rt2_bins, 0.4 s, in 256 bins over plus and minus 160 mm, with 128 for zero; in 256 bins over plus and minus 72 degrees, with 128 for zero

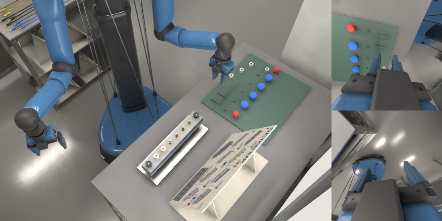R 445 -378 145, 0 0 -100, 0 -100 0, 94. L 311 388 135, 1 0 -100, -85 -53 0, 33. Base. Camera 1078 -38 1207, -53 12 -84, 27 96 -4

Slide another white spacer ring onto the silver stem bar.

0 128 128 128 128 128 128 0 85 186 112 128 128 128 166 128 128 128
